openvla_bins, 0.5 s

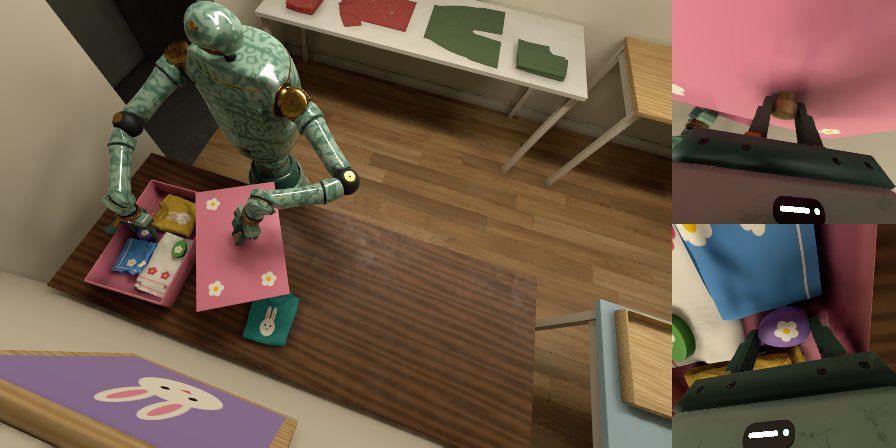R -764 33 1155, -10 56 82, -96 -27 6, 69. L -348 49 1011, -56 56 61, 43 83 -36, 31. Base. Camera 1124, 5 -42 -90

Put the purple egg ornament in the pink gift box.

128 128 128 126 128 128 195 128 128 128 128 128 128 49 128 128 128
